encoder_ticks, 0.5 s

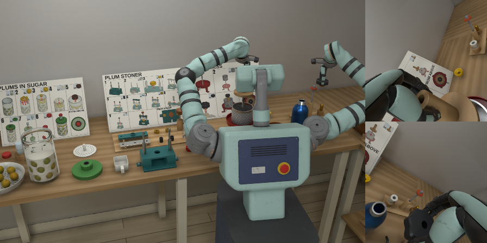R joints 141 109 -81 111 -130 119 -170, 478 -404 304, -1 0 -100, 93 -36 -1, 46, tips 13 9 105, 18 68 105, 3 68 106. L joints 134 41 -67 82 120 -101 79, 562 -51 308, -1 0 -100, -89 45 1, 22, tips 12 -22 104, 17 -57 106, 3 -56 105. Torso joints 100. Base. Camera -1123 440 1011, 87 -10 -48, -11 -99 0
3647,3294,1122,3316,567,3405,110,46,13,9,105,18,68,105,3,68,106,3574,2512,1288,2979,3416,898,2948,22,12,-22,104,17,-57,106,3,-56,105,100,0,0,2048

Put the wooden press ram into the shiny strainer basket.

3647,3293,1122,3315,567,3405,109,31,14,31,101,17,53,103,3,61,104,3562,2512,1283,3000,3398,912,2959,7,15,-42,98,17,-43,102,3,-51,104,100,0,0,2048
